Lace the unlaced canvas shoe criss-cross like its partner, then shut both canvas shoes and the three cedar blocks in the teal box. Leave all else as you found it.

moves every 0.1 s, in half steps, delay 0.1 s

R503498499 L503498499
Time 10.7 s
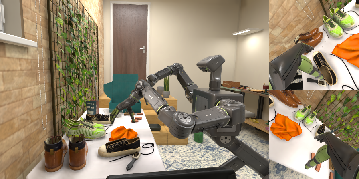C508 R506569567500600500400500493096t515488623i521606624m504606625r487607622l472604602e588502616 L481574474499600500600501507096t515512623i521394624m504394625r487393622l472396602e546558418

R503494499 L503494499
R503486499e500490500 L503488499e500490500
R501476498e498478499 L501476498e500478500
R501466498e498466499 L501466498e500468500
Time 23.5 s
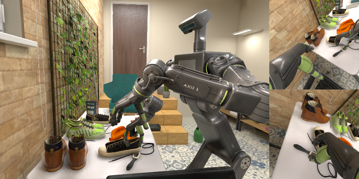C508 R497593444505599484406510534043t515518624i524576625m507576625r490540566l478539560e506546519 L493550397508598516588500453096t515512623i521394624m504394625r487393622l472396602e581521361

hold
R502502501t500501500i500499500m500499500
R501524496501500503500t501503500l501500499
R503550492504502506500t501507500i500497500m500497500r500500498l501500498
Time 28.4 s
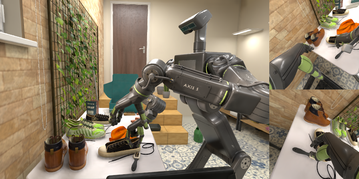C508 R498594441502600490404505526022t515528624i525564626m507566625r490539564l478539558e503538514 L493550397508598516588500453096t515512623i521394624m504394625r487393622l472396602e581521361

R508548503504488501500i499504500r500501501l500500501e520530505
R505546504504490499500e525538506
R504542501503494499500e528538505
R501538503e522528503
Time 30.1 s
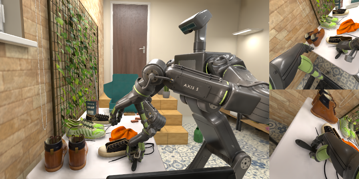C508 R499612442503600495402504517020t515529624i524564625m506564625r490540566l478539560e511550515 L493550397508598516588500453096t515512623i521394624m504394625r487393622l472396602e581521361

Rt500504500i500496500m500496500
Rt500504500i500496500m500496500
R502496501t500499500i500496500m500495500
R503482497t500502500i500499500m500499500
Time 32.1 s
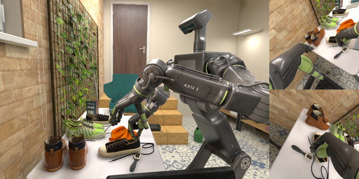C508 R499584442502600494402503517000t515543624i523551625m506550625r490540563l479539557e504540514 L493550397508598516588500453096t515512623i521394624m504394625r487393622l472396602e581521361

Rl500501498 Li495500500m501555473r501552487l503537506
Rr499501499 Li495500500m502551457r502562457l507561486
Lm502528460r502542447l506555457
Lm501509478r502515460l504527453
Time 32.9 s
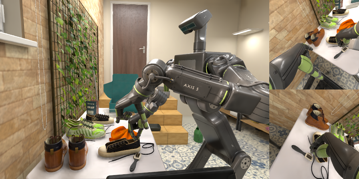C508 R499584442502600494402503517000t515542624i524551625m507550625r490541560l479540555e504540514 L493550397508598516588500453072t515512623i515395624m506457577r490461570l479461562e581521361

Lm500500499r500500498
Lr500500498
Lr500500499
hold
Lt500498501i500504501
R487492532 Lt500488502i500517499
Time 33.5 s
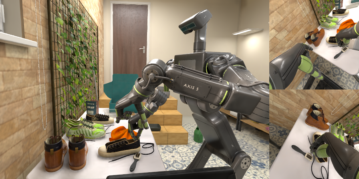C508 R499584442502600494402503517000t515542624i524551625m507550625r490541560l479540555e504540514 L493550397508598516588500453072t515512623i515395624m506457575r490460566l479461560e581521361

R466484569 L502498505t500488501i500517497
R454482592e467488590 L506518527496496501500t500487501i500514492
R450482597e469482597 L508546556493492502500i501513484
R449488595500504500500e480484590 L512564572490488503500i501511487
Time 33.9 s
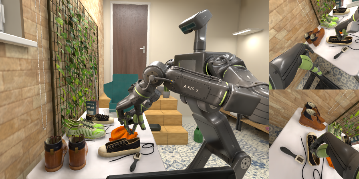C508 R492581456502600494402503517000t515542624i524551625m507550625r490541560l479540555e499539527 L494553400508599514589499455047t515498627i515415619m506457575r490460566l479461560e581521361

R447500588503510499500e489490581 L515568575490488503500t500500497i501510491
R443516580504518499500e499496565 L513566572490488503500t500496493i500502498
R440530577506526502500m499498499e503500552 L513568572490488503500t500490486i500504500
R436538575508532503500 L513568574490488505500t500488483i500502500
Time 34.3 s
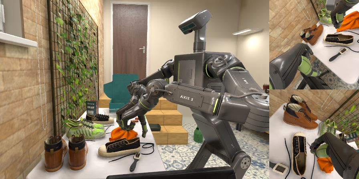C508 R479583475502600496404503527000t515542624i524551625m507550625r490541560l479540555e497537545 L497568416505600508593499463037t516493621i516426608m506457575r490460566l479461560e582528363

R437540574508532503500 L513568574490486505500t500490488
R457526553504522501500m500498499 L512566570490486503500t501493496
R483510524 L510564565490488503500t500495500i501508498m500500498r500500498l500499499
L507566555t501496499i500501500m500500499r500499500l500499500
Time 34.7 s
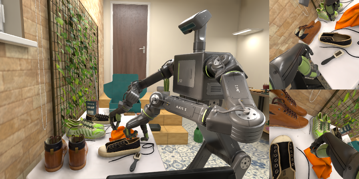C508 R468590488501600500411501545000t515542624i524551625m506550625r490541560l479540555e498538553 L499583431501600502596499472023t516481608i517428608m506457575r490460566l479461560e579539370

R503498499501500503500 L505572546497498501500t501494497i501506498m500500499r500500499l500499499
L502574539t501499499i500496501m500500501r500500501l501500500
L499570535
L500548525i499496501
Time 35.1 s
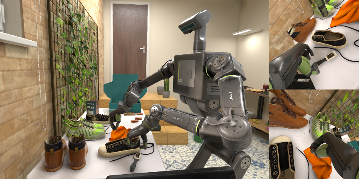C508 R468590488500600500411500545000t515542624i524551625m506550625r490541560l479540555e498538553 L500598441501600500597499474017t517476606i517431607m506457574r490460566l479461559e577550378

L501518511
L502502501
hold
hold
hold
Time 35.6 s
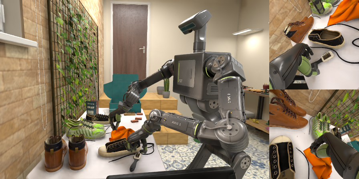C508 R468590488500600500411500545000t515542624i524551625m506550625r490541560l479540555e498538553 L500603443500600500597500474020t517478607i517429607m506457574r490460566l479461559e577553382

hold
L500496500
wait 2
L503522499t500498499i500502500
L505544498t500497499
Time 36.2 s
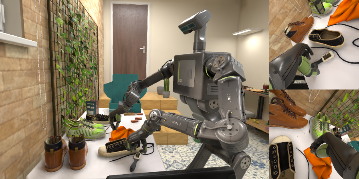C508 R468590488500600500411500545000t515542624i524551625m506550625r490541560l479540555e498538553 L499603443500600500597500474020t517478607i517429607m506457574r490460566l479461559e577553382

L505550498t500499500i500500501e508510509
L504544499t500498500i500502500m500500499r500500499e504508508
L503534499t500500501i500501500m500499500r499500500e504508508
L502526501m500500501r499500500e504508508
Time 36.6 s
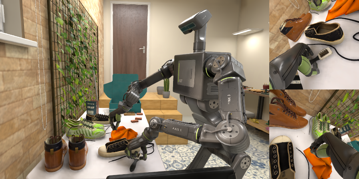C508 R468590488500600500411500545000t515542624i524551625m506550625r490541560l479540555e498538553 L500613442501600500596500474017t517476606i517430608m506457574r490460566l479461559e579555383

L502514501t500501500m500500501r500500501e501504504
hold
Li500499500
Lt501495500i501504501
hold
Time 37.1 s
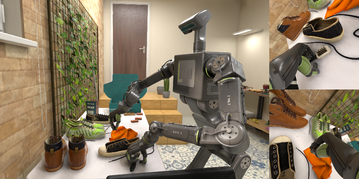C508 R468590488500600500411500545000t515542624i524551625m506550625r490541560l479540555e498538553 L500616442500600500596500474017t517476607i517431607m506457575r490460566l479461559e580556384

Li500504501
Lt500498500i500505501
hold
Lt500498500i501505500
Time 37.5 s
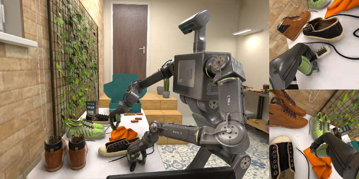C508 R468590488500600500411500545000t515542624i524551625m506550625r490541560l479540555e498538553 L500616442500600500596500474010t518471607i518436608m506457575r490460566l479461559e580556384

Lt500497500i501505500
Lt500497500i500505500
Lt500497499i500505500
Lt500500498i500501499m500500499r500500499
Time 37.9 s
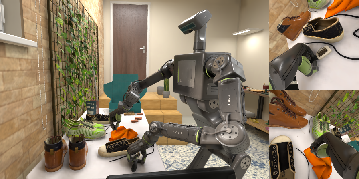C508 R468590488500600500411500545000t515542624i524551625m506550625r490541560l479540555e498538553 L500616442500600500596500474005t518468607i519441608m506457574r490460566l479461559e580556384

Lt501497498i501503498m500500497r500500497l500500498
Lt501496497i501504497
Lt500496498m500500497r500500497l501500497
Lt500496498i501505498m500500497r500500497
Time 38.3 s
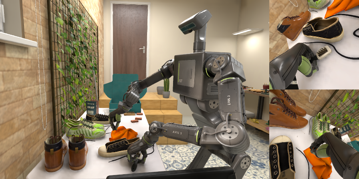C508 R468590488500600500411500545000t515542624i524551625m506550625r490541560l479540555e498538553 L500617442500600500596500474003t518467606i519442607m506457572r490460564l479461558e580556384

Lt500496499m500500497r500500497l501500498
Lm500500497r500500497l500500498
Lm500500497r500500497l500500498
hold
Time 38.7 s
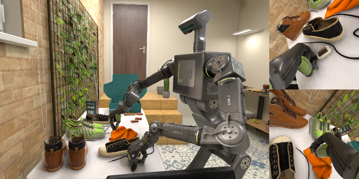C508 R468590488500600500411500545000t515542624i524551625m506550625r490541560l479540555e498538553 L500616442500600500597500474003t518467606i519442607m506456569r490460561l479461555e580556384

L501494498m500500497r500499497l500499498
L499488496
L498484495t500497498i500505498m500500497l500499498
L498484495t500499499i500503499m500499498r499499499l500499499
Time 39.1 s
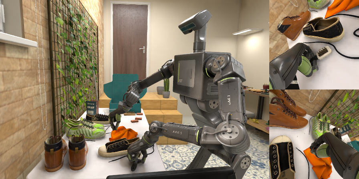C508 R468590488500600500411500545000t515542624i524551625m506550625r490541560l479540555e498538553 L500616441500600500597500474003t518467606i519442607m506456565r490460558l479460553e580555384

L498484495m500499501r499498500l500499500
L498486495m500500503r500499502l500500502
L499490497
Lm500500502
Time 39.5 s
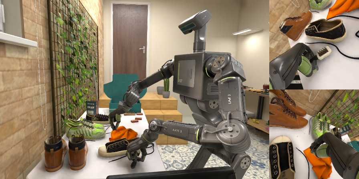C508 R468590488500600500411500545000t515542624i524551625m506550625r490541560l479540555e498538553 L499613440500600500597500474003t518467606i518441608m506456565r490458558l478459552e579554382

hold
hold
L482494490497522503500
L465490478494548506500
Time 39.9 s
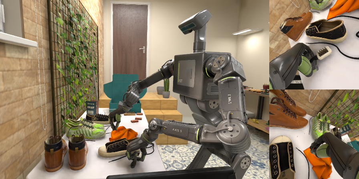C508 R468590488500600500411500545000t515542624i524551625m506550625r490541560l479540555e498538553 L499613440500600500596500472003t518467606i518441608m506456567r490458559l478459554e579554382

L457488471493558508500m500500501r500500501
L457488473493558508500i501504498
L457488473493556508500t500498499m500500499r500500499
L455490472493556508500i501505498m500500498l500500499
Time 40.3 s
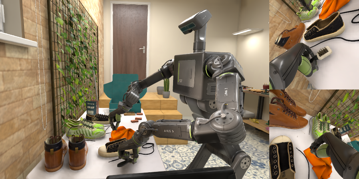C508 R468590488500600500411500545000t515542624i524551625m506550625r490541560l479540555e498538553 L489611434493600495576502435003t518467606i519441608m506456568r490458560l478459554e570544377

L453492476496550507500t500497498i501506497m500500497r499499497l500499498
R501498503 L450494479496542505500t500496498m500500497
L449500483496538505500m500499498l500499498
L446502484496536505500m500499498r500499499
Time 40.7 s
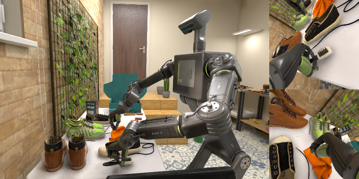C508 R468590488500600500411500545000t515542624i524551625m506550625r490541560l479540555e498538553 L478610428487599494550501413003t518467606i519442607m506456564r490458557l478458552e560537378

L446502484496534505500
L450502485496532505500
L466508488498522506500
L483512494499512504500
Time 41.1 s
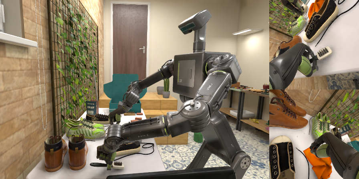C508 R468590488500600500411500545000t515542624i524551625m506550625r490541560l479540555e498538553 L466612424483598495528500404004t518467606i519442607m506455563r490457556l478458551e549539388

L496516499t500497499i500505498r500500499
L500516500t500499499i500503498
L503512499t500499500i500501500r499500500
Lt500501500i500499500r500500501
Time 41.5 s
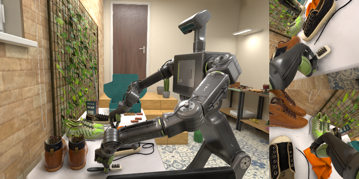C508 R468590488500600500411500545000t515542624i524551625m506550625r490541560l479540555e498538553 L465615423482598496524500403004t518467606i518442608m506455563r490457556l478458551e545540393

Lt500503500i500497500
Lt500505500i500495500
Lt499509500i499490499m500501505r500500503l501502503
Lt499505500i499493500m500502507r500502506l500501503
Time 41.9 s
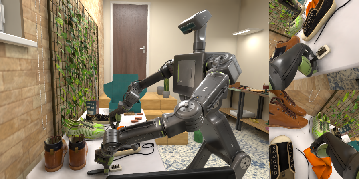C508 R468590488500600500411500545000t515542624i524551625m506550625r490541560l479540555e498538553 L465616423482598495525500403010t518471607i518437608m506455563r490457557l478458551e545540393

Lt500502500m500501508r500501504l501502506
L504492501m500500506l500501504
L508468501m500500504r500502503l500500503e505482479
L515444501m500500503r500502504l500500502
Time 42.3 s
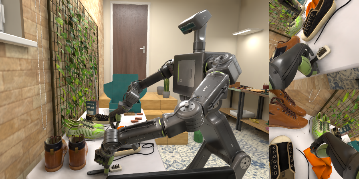C508 R468590488500600500411500545000t515542624i524551625m506550625r490541560l479540555e498538553 L465615424482598495525500403016t517475607i517431608m506456572r490458562l478460557e546540393

L520430498
L525430496501500498500r500500502
L532430481504488493500l501500501
L541434465508474488500
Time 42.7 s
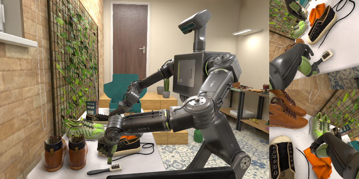C508 R468590488500600500411500545000t515542624i524551625m506550625r490541560l479540555e498538553 L469601423482598496526500403016t517475607i517431608m506456574r490460566l478460558e550534383

L549436455510468484500
L551434450512466483500l500501501e552458446
L553432448512464483500
L555434449510466482500
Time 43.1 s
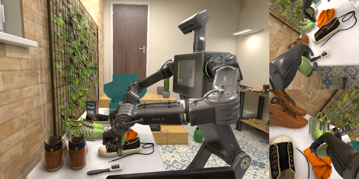C508 R468590488500600500411500545000t515542624i524551625m506550625r490541560l479540555e498538553 L480587412494600500549503413016t517475607i517431608m506456574r490460566l479461559e561526371

L555434449510466482500
L553432448512464483500
L553432448512464483500
L550440452512468483500
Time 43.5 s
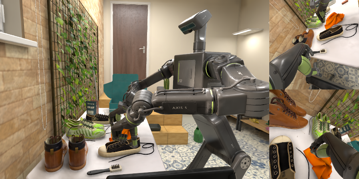C508 R468590488500600500411500545000t515542624i524551625m506550625r490541560l479540555e498538553 L492573401506599509571502429016t517475607i517431608m506456574r490460566l478461560e575518362

L531462470506480489500
L511484491
L501496503501500498500
hold
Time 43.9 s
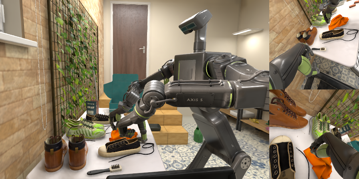C508 R468590488500600500411500545000t515542624i524551625m506550625r490541560l479540555e498538553 L497566395511599513579500438016t517475607i517431608m506456574r490460566l478461560e583513359

hold
hold
hold
hold
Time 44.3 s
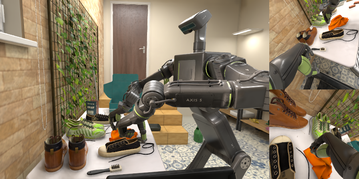C508 R468590488500600500411500545000t515542624i524551625m506550625r490541560l479540555e498538553 L497566396511598514579500438016t517475607i517431608m506456574r490460566l478461560e583513359

hold
L502498505
hold
L501498503
hold
Rt500502499i500501500m500497499
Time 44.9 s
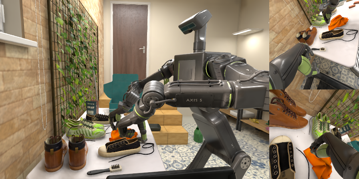C508 R468590488500600500411500545000t515542624i524551625m506550625r490541560l479540555e498538553 L497567396511598514579500438016t517475607i517431608m506456574r490460566l478461560e583513359

Rt500490502i502513503m499493493
Rt500474503i500531504m499487475r500500502l500500501
Rt499464502i495542501m500490458r500499503l501499502
Rt500459498i491539496m501500460r500498503l500499504
Rt501470496i493525495m501505477r500499503l500499504
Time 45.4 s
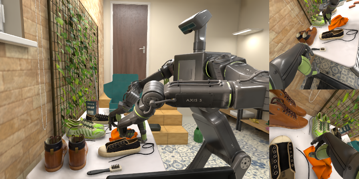C508 R468590488500600500411500545024t515520627i524580629m505537599r490541562l479540556e498538553 L497567396511598514579500438016t517475607i517431608m506456574r490460566l478461560e583513359

Rt501480496i495513496l500500502
Rm500502497l500500501
Rt499496499r500501501
Rt499515501i499489502
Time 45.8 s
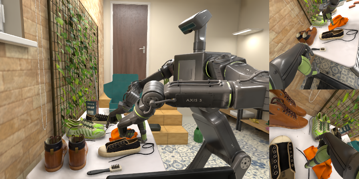C508 R468590488500600500411500545070t516488623i516606624m506542576r490539565l478539559e498538553 L497567396511598514579500438016t517475607i517431608m506456574r490460566l478461560e583513359

Rt499512502
Rt500512501i500487501
Rt501507496i500489493
Rt500509490i500490490
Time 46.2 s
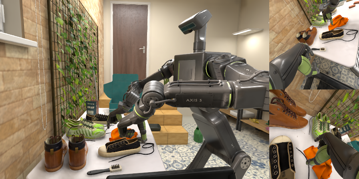C508 R468590488500600500411500545053t515500625i515594626m506543575r490540566l478539559e498538553 L497567396511598514579500438016t517475607i517431608m506456574r490460566l478461560e583513359

Rt500511485i500489483
Rt500509486i501490488
Rt501512490i501490492
Rt502512495i502490498
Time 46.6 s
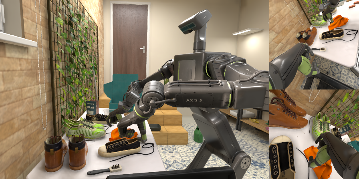C508 R468590488500600500411500545032t515514611i516578610m506543575r490540566l478539559e498538553 L497567396511598514579500438016t517475607i517431608m506456574r490460566l478461560e583513359

Ri501488500
Rt501509499i500495500
Ri501495500
Rt500505500
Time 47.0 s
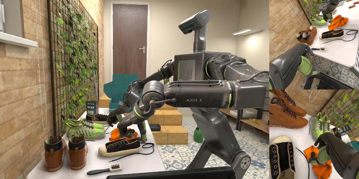C508 R468590488500600500411500545014t517526606i517566608m506543575r490540566l478539559e498538553 L497567396511598514579500438016t517475607i517431608m506456574r490460566l478461560e583513359

Rt500497500
Rt500498499i501495498m500500498r500500499l501500499
Rt500502500i499499500m500501500r500500501l501500500
Rt500503500i499500500r500500501
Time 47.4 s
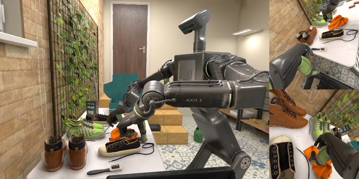C508 R468590488500600500411500545010t517527606i518563608m506543574r490540566l478539559e498538553 L497567396511598514579500438016t517475607i517431608m506456574r490460566l478461560e583513359

Rt500500501i499501501m500500501r500500501
R501506498t500501499i500497499m500500499r500500499
R497522490500502500500t500501500i500499500m500499500r500500499
R494534485500504500500t500502499i500498499
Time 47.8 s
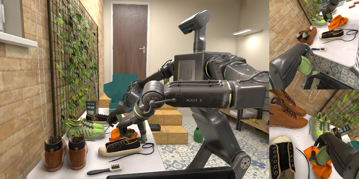C508 R468590487500600500411500545008t517530606i518562608m506544574r490540566l479539559e498538552 L497567396511598514579500438016t517475607i517431608m506456574r490460566l478461560e583513359

R493536485500504500500t500501501i500501501m500500501r500500501
R494536485498504499500i500501500e504510476
R494538485498504499500e504508476
R496528488
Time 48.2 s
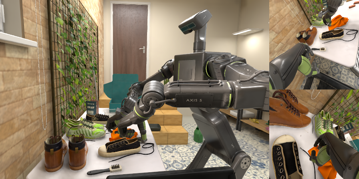C508 R467598484500600500412500548006t517532606i518562608m506543574r490540566l479539559e500541547 L497567396511598514579500438016t517475607i517431608m506456574r490460566l478461560e583513359

hold
hold
R501498503
hold
